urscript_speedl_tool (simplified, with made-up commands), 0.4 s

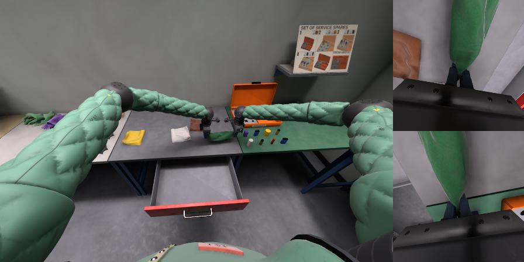R 288 720 688, -1 100 0, -7 0 100, 9. L 65 718 673, 0 100 0, 7 0 -100, 8. Base. Head -5 44. Camera 1580, 0 70 71, 100 0 0

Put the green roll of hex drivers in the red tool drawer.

right: speedl(in_tool([0.002, 0.000, -0.011, 0.00, 0.00, 0.00]), a=5)
right: rq_move(246)
left: speedl(in_tool([-0.001, -0.001, -0.011, 0.00, 0.00, 0.00]), a=5)
left: rq_move(245)
set_base([0.000, 0.000, 0.000])
set_head([0.00, 0.00])
